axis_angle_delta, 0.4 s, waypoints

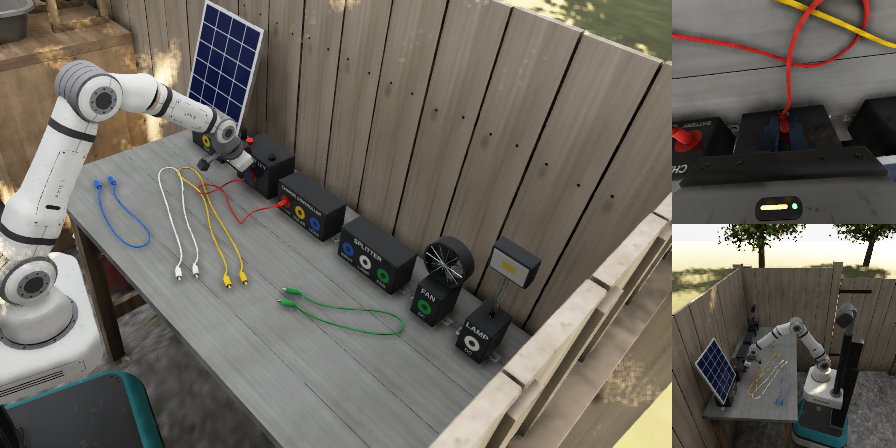R 653 225 53, 40 16 -90, -27 96 5, 13. Base. Camera 166 -963 986, 43 63 -65, 87 -49 11

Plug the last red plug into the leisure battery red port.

position: -0.1 -0.1 0.0; rotation: -0.88 -0.46 0.05 0.1; gripper: 3.0
base: 0.0 0.0 0.0
